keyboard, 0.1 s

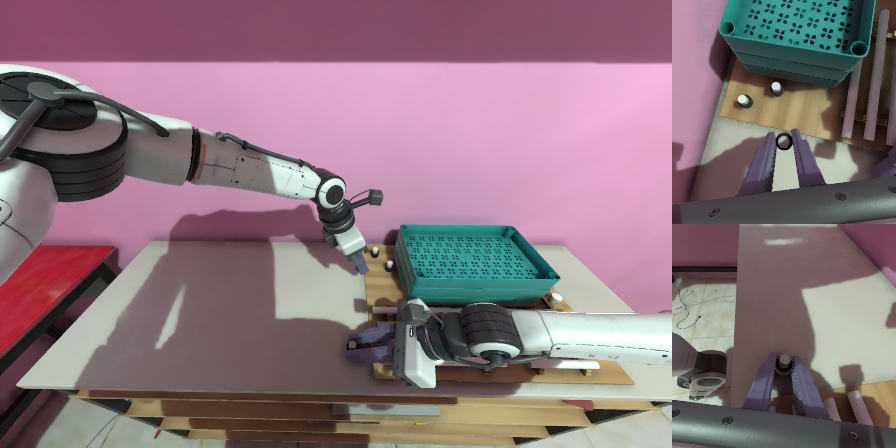R 38 499 198, -68 70 19, 27 0 96, 23. L 64 448 379, 33 94 12, 33 0 -94, 23. Base. Head 0 40. Camera 519, 0 64 77, 100 0 0

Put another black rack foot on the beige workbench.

R> z19 L> a23 f1 s1 x23
